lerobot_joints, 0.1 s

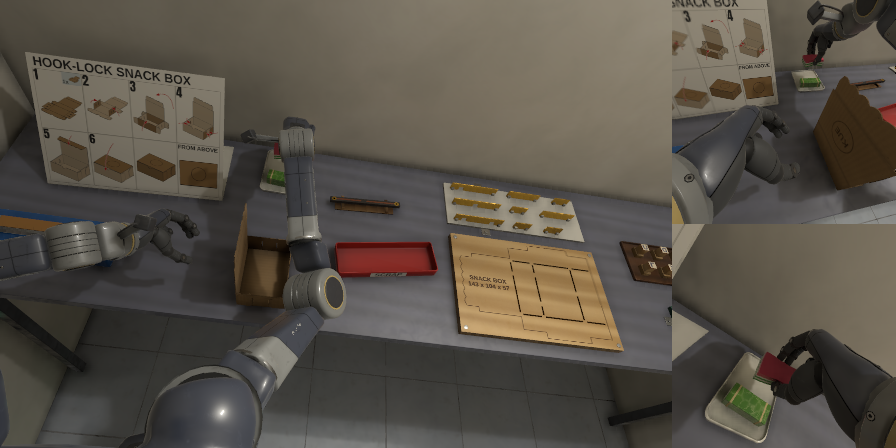R joints 39 71 -46 50 37 -56 12, 736 -420 106, 24 -2 -97, 94 -24 24, 32, tips 15 24 124, 24 70 125, 6 71 126, -10 40 64, -22 39 58. L joints 9 85 -87 94 54 -57 97, 468 -170 118, -14 -57 -81, -99 15 6, 50, tips 15 -14 125, 24 -79 126, 6 -80 125, -10 -41 66, -21 -39 60. Torso joints 473. Base. Camera -6 -263 884, 52 -24 -82, -21 -97 15
{"right_j1.pos": 38.8, "right_j2.pos": 70.7, "right_j3.pos": -45.7, "right_j4.pos": 49.7, "right_j5.pos": 37.1, "right_j6.pos": -56.1, "right_j7.pos": 12.2, "right_grip.pos": 33, "right_thumb_x.pos": 14.9, "right_thumb_y.pos": 23.7, "right_thumb_z.pos": 124.4, "right_index_x.pos": 24.1, "right_index_y.pos": 69.6, "right_index_z.pos": 124.9, "right_middle_x.pos": 6.3, "right_middle_y.pos": 70.9, "right_middle_z.pos": 125.5, "right_ring_x.pos": -9.6, "right_ring_y.pos": 40.1, "right_ring_z.pos": 63.8, "right_little_x.pos": -21.5, "right_little_y.pos": 38.9, "right_little_z.pos": 57.6, "left_j1.pos": 9.3, "left_j2.pos": 84.6, "left_j3.pos": -86.7, "left_j4.pos": 93.9, "left_j5.pos": 53.8, "left_j6.pos": -56.7, "left_j7.pos": 97.4, "left_grip.pos": 52, "left_thumb_x.pos": 15.3, "left_thumb_y.pos": -14.3, "left_thumb_z.pos": 124.8, "left_index_x.pos": 23.5, "left_index_y.pos": -79.1, "left_index_z.pos": 125.6, "left_middle_x.pos": 6.1, "left_middle_y.pos": -79.7, "left_middle_z.pos": 125.5, "left_ring_x.pos": -9.8, "left_ring_y.pos": -40.6, "left_ring_z.pos": 65.8, "left_little_x.pos": -21.1, "left_little_y.pos": -39.0, "left_little_z.pos": 59.7, "t1.pos": 473.3, "forward.pos": 0.0, "left.pos": 0.0, "turn_left.pos": 0.0}

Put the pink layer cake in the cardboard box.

{"right_j1.pos": 46.9, "right_j2.pos": 63.3, "right_j3.pos": -47.1, "right_j4.pos": 68.0, "right_j5.pos": 33.9, "right_j6.pos": -62.4, "right_j7.pos": 16.2, "right_grip.pos": 31, "right_thumb_x.pos": 15.0, "right_thumb_y.pos": 25.3, "right_thumb_z.pos": 123.9, "right_index_x.pos": 24.0, "right_index_y.pos": 68.9, "right_index_z.pos": 124.7, "right_middle_x.pos": 6.3, "right_middle_y.pos": 70.8, "right_middle_z.pos": 125.2, "right_ring_x.pos": -9.6, "right_ring_y.pos": 40.1, "right_ring_z.pos": 64.2, "right_little_x.pos": -21.4, "right_little_y.pos": 38.9, "right_little_z.pos": 58.0, "left_j1.pos": 9.3, "left_j2.pos": 84.5, "left_j3.pos": -86.7, "left_j4.pos": 93.9, "left_j5.pos": 53.8, "left_j6.pos": -56.7, "left_j7.pos": 97.4, "left_grip.pos": 52, "left_thumb_x.pos": 15.4, "left_thumb_y.pos": -14.5, "left_thumb_z.pos": 124.8, "left_index_x.pos": 23.5, "left_index_y.pos": -79.2, "left_index_z.pos": 125.7, "left_middle_x.pos": 6.1, "left_middle_y.pos": -79.7, "left_middle_z.pos": 125.4, "left_ring_x.pos": -9.9, "left_ring_y.pos": -40.7, "left_ring_z.pos": 65.8, "left_little_x.pos": -20.8, "left_little_y.pos": -39.0, "left_little_z.pos": 59.7, "t1.pos": 473.5, "forward.pos": -0.1, "left.pos": 0.0, "turn_left.pos": 0.0}
